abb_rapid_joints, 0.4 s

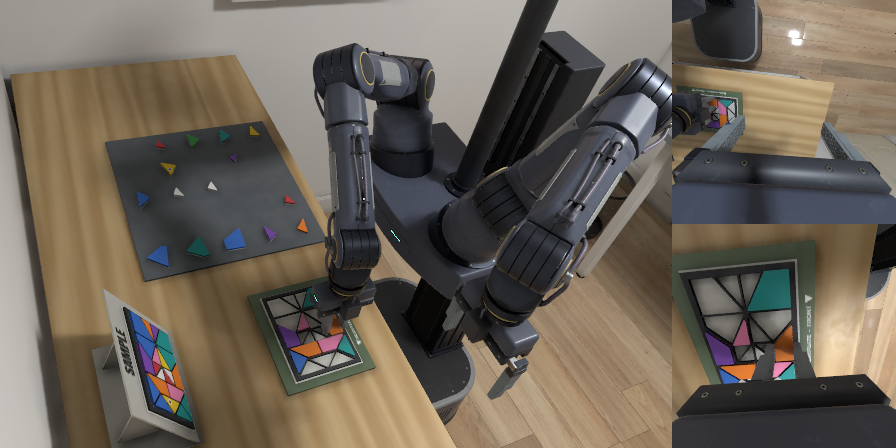R joints -37 74 20 73 -41 57 -14, 391 207 26, 0 0 -100, -100 2 0, 25. L joints 10 1 -22 95 -17 74 -28, 330 462 272, 0 0 -100, 0 100 0, 110. Torso joints 534. Base. Camera 825 749 1000, -40 -57 -71, -89 42 16
T_ROB_R: MoveAbsJ [-36.8,74.4,20.4,72.8,-41.1,57.3,-13.8], vmax, fine, tool0;
T_ROB_R: g_MoveTo 25.3;
T_ROB_L: MoveAbsJ [9.5,0.6,-22.0,95.2,-17.5,74.1,-28.2], vmax, fine, tool0;
T_ROB_L: g_MoveTo 110.0;
Set_torso [534.2];
Set_base [0.0,0.0,0.0];

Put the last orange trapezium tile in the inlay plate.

T_ROB_R: MoveAbsJ [-36.9,74.5,20.4,72.8,-41.1,57.4,-13.9], vmax, fine, tool0;
T_ROB_R: g_MoveTo 40.3;
Set_base [-0.1,0.0,0.0];
